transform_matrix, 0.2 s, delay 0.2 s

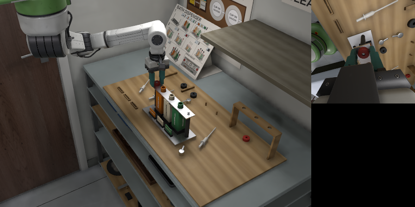R 766 77 159, 0 0 -100, 99 -13 0, 36. Base. Camera 154 -934 950, 41 68 -61, 86 -51 0
matrix: 0.131 0.991 0.000 0.766 0.991 -0.131 0.005 0.077 0.005 -0.001 -1.000 0.159; gripper: 0.036
base: 0.000 0.000 0.000

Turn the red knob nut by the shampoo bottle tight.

matrix: 0.125 0.992 0.001 0.766 0.992 -0.125 0.007 0.077 0.007 0.000 -1.000 0.159; gripper: 0.021
